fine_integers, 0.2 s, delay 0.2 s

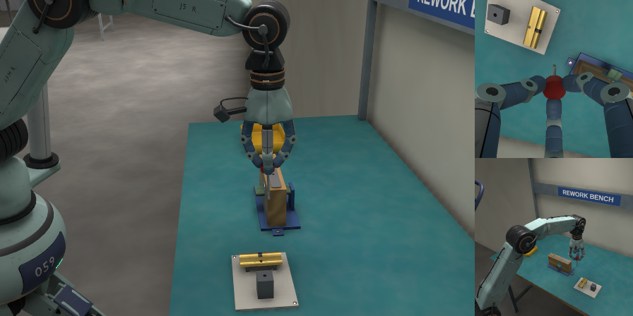R 550 75 202, 1 0 -100, -23 97 0, 19, tips 0 -18 146, 17 9 146, -14 8 145. Base. Camera 747 -661 577, -30 85 -43, 95 32 -3
54965,7523,20175,-3665,31092,33,1936,0,-1818,14590,1691,894,14551,-1352,803,14474,0,0,0

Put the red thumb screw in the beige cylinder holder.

56032,2252,19868,1090,31323,-74,437,0,-17,13686,-310,-559,13226,268,-265,13475,4,2,0
